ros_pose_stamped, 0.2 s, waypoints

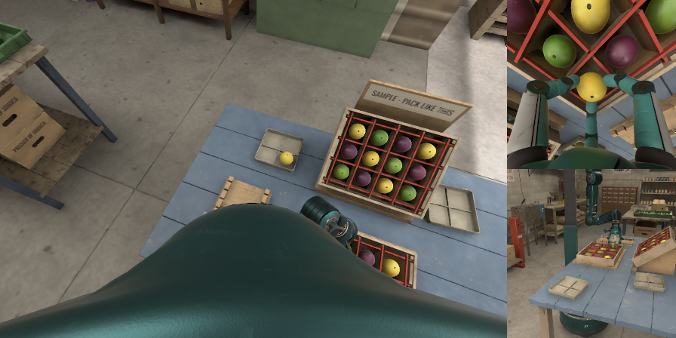R 234 -220 71, 0 0 -100, 12 99 0, 42, tips 0 -29 152, 26 15 152, -26 15 152. Base. Camera 94 -1 799, 47 -1 -88, -1 -100 0
pose: {position: {x: 0.2337, y: -0.2202, z: 0.0712}, orientation: {x: -0.061, y: -0.998, z: 0.001, w: 0.000}}
gripper: {position: 0.0425}
thumb: {thumb_x: 0.0000, thumb_y: -0.0290, thumb_z: 0.1517}
index: {index_x: 0.0259, index_y: 0.0150, index_z: 0.1517}
middle: {middle_x: -0.0258, middle_y: 0.0149, middle_z: 0.1519}
base: {forward: 0.0000, left: 0.0000, turn_left: 0.000}

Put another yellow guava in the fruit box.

pose: {position: {x: 0.2337, y: -0.2202, z: 0.0715}, orientation: {x: -0.061, y: -0.998, z: 0.001, w: 0.000}}
gripper: {position: 0.0444}
thumb: {thumb_x: 0.0000, thumb_y: -0.0309, thumb_z: 0.1518}
index: {index_x: 0.0266, index_y: 0.0148, index_z: 0.1515}
middle: {middle_x: -0.0265, middle_y: 0.0147, middle_z: 0.1516}
